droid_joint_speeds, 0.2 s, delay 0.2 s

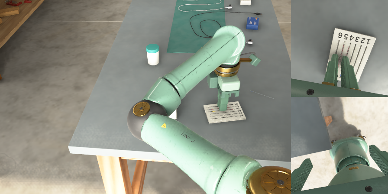R joints 144 8 -88 99 -91 111 -124, 411 32 152, 0 0 -100, 0 -100 0, 110. L joints 102 56 -68 103 140 -136 21, 550 306 18, -1 0 -100, -97 -24 0, 8. Torso joints 138. Camera -182 370 657, 75 16 -64, 15 -99 -7

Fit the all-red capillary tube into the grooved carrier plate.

[0.00, 0.00, 0.00, 0.00, 0.00, 0.00, 0.00, 0.00, 0.12, 0.01, -0.02, 0.00, 0.11, -0.05, 0.01, 0.70, 0.000]
